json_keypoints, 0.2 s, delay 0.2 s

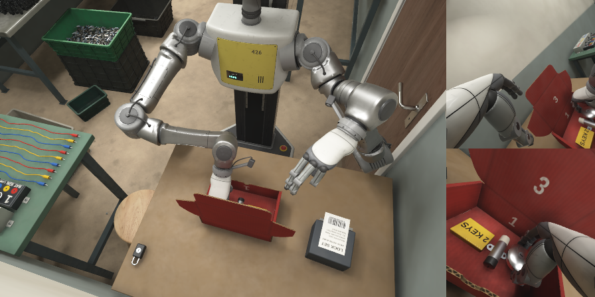R 604 41 872, 0 0 -100, 100 0 0, 57, tips 13 19 134, 25 95 138, 8 89 136, -11 47 60. L 589 262 1171, 33 -21 -92, -78 48 -39, 85, tips 10 0 134, 25 -102 135, 7 -102 136, -11 -43 71. Base. Camera 925 203 1808, -49 -21 -84, -28 96 -7
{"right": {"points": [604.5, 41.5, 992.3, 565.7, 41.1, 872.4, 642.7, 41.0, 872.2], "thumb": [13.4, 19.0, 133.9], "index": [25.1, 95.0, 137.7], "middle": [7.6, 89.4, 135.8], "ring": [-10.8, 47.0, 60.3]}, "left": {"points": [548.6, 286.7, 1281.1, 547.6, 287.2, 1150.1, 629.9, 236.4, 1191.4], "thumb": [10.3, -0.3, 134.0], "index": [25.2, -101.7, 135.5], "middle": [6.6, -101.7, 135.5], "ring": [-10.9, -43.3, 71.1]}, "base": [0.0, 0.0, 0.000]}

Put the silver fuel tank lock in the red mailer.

{"right": {"points": [605.2, 41.7, 991.3, 573.9, 41.3, 871.3, 636.1, 41.3, 871.3], "thumb": [11.4, 38.0, 129.9], "index": [25.1, 94.8, 137.7], "middle": [6.7, 70.8, 131.4], "ring": [-10.8, 47.1, 60.3]}, "left": {"points": [548.6, 286.8, 1281.0, 547.5, 287.5, 1150.0, 630.0, 236.5, 1191.4], "thumb": [10.2, 0.1, 134.0], "index": [25.3, -101.9, 135.5], "middle": [6.6, -102.3, 135.5], "ring": [-10.9, -43.2, 71.1]}, "base": [0.1, 0.0, 0.000]}
